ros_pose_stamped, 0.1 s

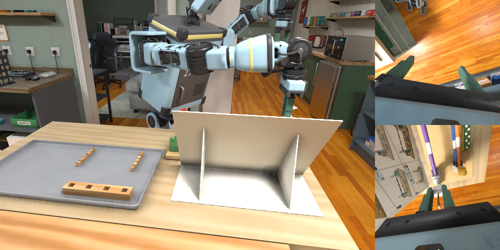R 651 -171 1058, 0 1 -100, -58 81 0, 22. L 347 430 1230, 0 0 -100, 0 100 0, 110. Base. Camera 918 -953 1339, -62 68 -40, 73 68 1
right_pose: {position: {x: 0.6510, y: -0.1710, z: 1.0579}, orientation: {x: -0.306, y: 0.952, z: 0.002, w: 0.002}}
right_gripper: {position: 0.0223}
left_pose: {position: {x: 0.3466, y: 0.4302, z: 1.2301}, orientation: {x: 0.000, y: -1.000, z: 0.000, w: 0.000}}
left_gripper: {position: 0.1100}
base: {forward: 0.0000, left: 0.0000, turn_left: 0.000}

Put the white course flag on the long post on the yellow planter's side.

right_pose: {position: {x: 0.6487, y: -0.1732, z: 1.0569}, orientation: {x: -0.305, y: 0.952, z: 0.003, w: 0.002}}
right_gripper: {position: 0.0000}
left_pose: {position: {x: 0.3466, y: 0.4300, z: 1.2301}, orientation: {x: 0.000, y: -1.000, z: 0.000, w: 0.000}}
base: {forward: 0.0000, left: -0.0001, turn_left: 0.000}
